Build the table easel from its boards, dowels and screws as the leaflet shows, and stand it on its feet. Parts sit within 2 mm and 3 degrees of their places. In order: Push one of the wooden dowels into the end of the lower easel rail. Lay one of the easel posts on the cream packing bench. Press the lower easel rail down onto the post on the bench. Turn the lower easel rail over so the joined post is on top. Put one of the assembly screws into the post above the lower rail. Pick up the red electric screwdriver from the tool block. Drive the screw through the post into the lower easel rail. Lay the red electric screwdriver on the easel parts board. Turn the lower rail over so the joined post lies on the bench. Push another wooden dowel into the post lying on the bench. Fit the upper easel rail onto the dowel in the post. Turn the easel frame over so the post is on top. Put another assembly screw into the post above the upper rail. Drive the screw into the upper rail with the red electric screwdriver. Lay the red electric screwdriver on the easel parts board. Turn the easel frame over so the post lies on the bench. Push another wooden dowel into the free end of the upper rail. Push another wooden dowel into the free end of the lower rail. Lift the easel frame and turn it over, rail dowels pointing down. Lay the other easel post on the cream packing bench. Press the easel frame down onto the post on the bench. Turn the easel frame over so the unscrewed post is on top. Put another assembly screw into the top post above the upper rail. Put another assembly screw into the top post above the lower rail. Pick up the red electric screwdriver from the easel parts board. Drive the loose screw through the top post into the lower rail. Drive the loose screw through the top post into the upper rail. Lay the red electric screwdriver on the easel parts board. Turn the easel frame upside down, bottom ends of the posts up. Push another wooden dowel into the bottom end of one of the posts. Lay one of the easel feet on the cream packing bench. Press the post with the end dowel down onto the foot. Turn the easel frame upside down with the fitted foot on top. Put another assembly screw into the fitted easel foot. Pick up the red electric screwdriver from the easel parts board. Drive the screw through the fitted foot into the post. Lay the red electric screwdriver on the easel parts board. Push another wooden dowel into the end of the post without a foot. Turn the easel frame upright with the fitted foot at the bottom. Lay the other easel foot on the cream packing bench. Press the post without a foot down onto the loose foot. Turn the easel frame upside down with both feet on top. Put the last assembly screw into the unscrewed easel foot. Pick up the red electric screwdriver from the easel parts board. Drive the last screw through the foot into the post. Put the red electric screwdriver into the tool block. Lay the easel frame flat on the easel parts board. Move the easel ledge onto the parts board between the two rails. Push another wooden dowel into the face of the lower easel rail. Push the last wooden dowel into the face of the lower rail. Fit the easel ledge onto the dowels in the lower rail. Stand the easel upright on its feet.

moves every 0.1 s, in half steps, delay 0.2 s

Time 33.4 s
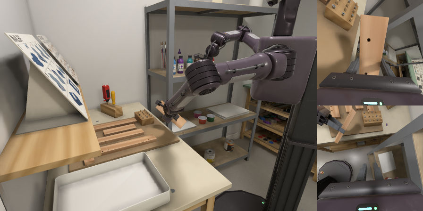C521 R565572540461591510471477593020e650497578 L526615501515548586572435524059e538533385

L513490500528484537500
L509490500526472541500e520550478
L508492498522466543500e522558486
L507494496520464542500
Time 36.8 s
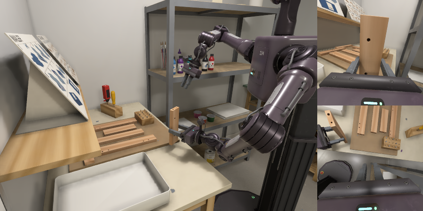C521 R538572502460591494437477575020e601497569 L522613451418500557557500582059e582565356

L503498501 B500498578
B500498576
B500498571
B500497566
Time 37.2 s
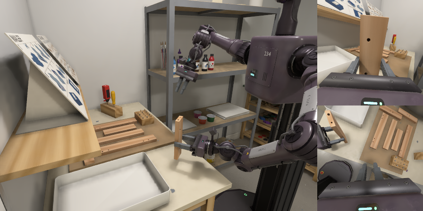C521 R529572475462591485421477558020e574497555 L526613422407500536536500593059e607565344

B500498560
B500498553
L503498501 B500498545
B499499536
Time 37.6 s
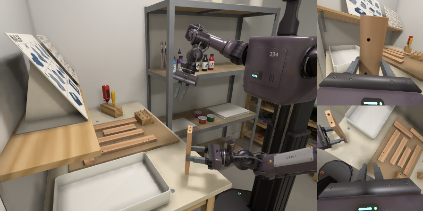C521 R527572452466591478412477542020e557497540 L534613400402500518518500598059e628565338

B500499526
B500499515
hold
hold
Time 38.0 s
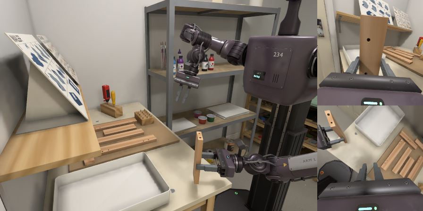C521 R528572442468591476409477534020e550497532 L539613391400500510510500600059e638565337

hold
hold
hold
R497502508 L503494501
R491508521502498499500 L504492498
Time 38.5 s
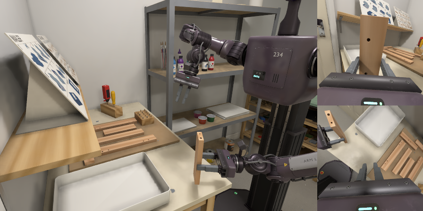C521 R528572443468591475409477534020e550497532 L539613391400500510510500600059e638565338

R481514542503498496500 L506498495500498500500
R472520558504496495500 L511510490
R463528571506496495500 L514528484500496500500
R457532581508496494500 L517540480500494500500
